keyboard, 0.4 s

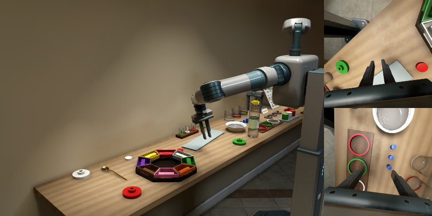R 747 641 2315, 0 100 0, -71 1 71, 95. L 281 657 1761, 25 96 9, -91 27 -30, 24. Base. Camera 764, 0 26 97, 100 1 0

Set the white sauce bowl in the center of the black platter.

L> d59 f2 w97 i3 q8 l6
